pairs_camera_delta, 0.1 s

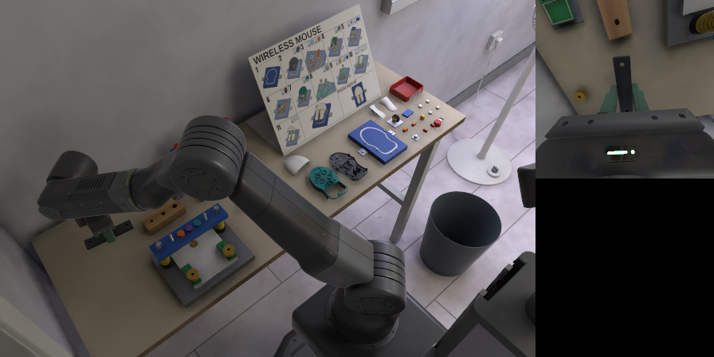R -386 131 1043, 3 63 78, 51 66 -55, 25. Base. Camera 945, -2 -63 -77

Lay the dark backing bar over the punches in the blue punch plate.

position x=+36 y=-21 z=-30 rotation rx=+0.0 ry=-0.9 rz=-1.2 grip=-25 | base forward=+0 left=+0 turn_left=+0.0
